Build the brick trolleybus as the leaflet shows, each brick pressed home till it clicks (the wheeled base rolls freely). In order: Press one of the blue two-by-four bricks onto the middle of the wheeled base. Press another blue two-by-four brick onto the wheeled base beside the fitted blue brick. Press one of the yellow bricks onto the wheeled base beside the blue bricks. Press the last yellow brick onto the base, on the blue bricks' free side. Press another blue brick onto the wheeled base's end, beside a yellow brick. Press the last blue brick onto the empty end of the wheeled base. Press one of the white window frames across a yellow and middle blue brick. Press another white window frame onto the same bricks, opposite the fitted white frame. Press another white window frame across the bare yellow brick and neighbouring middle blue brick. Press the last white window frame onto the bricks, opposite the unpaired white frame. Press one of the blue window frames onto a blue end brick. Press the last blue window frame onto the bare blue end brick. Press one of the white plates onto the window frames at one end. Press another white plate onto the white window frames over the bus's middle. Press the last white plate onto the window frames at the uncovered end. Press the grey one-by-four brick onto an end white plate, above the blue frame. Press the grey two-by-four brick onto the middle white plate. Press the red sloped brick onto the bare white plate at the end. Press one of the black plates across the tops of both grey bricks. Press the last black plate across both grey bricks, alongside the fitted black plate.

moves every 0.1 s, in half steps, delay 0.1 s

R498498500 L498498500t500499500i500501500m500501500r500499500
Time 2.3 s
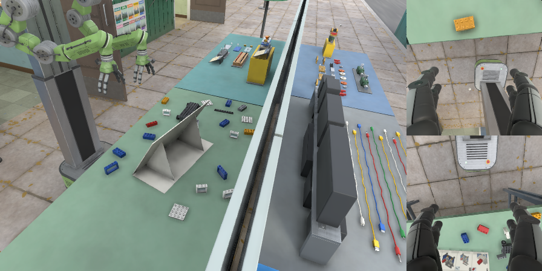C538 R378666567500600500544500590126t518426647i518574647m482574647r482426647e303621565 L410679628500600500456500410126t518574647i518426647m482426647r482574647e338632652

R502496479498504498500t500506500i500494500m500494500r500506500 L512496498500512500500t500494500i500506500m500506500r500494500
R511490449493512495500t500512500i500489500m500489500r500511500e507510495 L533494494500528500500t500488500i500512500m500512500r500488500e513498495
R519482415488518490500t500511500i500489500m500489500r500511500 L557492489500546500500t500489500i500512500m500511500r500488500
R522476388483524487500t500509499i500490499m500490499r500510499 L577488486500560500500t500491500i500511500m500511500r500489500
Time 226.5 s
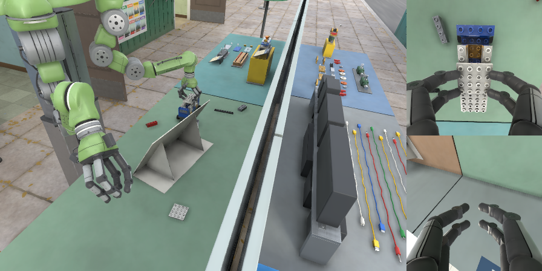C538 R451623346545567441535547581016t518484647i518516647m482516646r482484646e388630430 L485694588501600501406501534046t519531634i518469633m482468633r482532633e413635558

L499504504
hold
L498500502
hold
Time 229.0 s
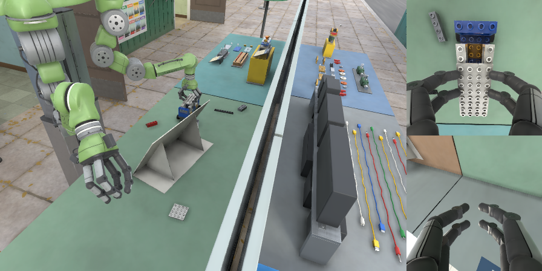C538 R452623346545567441535547581016t518484647i518516647m482516646r482484646e388630430 L485696589500600501406500534046t519532634i518469632m482468632r482532632e414636558

hold
hold
hold
hold
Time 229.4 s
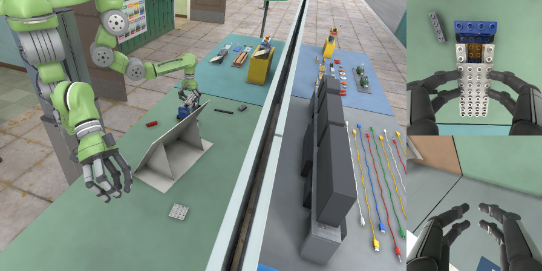C538 R451623346545567441535547581016t518484647i518516647m482516646r482484646e388630430 L485696589501600500406500534046t519531634i518469632m482468632r482532632e414636558

hold
hold
hold
hold
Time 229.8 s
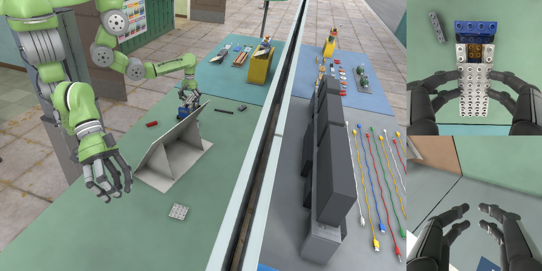C538 R451623346545567441535547581016t518484647i518516647m482516646r482484646e388630430 L485696589501600500406500534046t519531634i518469632m482468632r482532632e414636558

Rt500499500i500501501m500501501
Rt500490503i500510503m500510503r500490503
Rt500472505i500529505m500529505r500471505
Rt500455502i500546501m500546502r500454502
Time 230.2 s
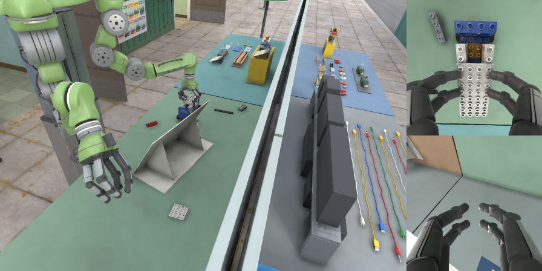C538 R451623346545567441535547581028t518478649i518521649m482522648r482479648e388630430 L485696589501600500406500534046t519531634i518469632m482468632r482532632e414636558

Rt500457497i500547497m500546497r500453497
Rt500472495i500532495m500531495
Rt500484496
Rt500493498i500505498
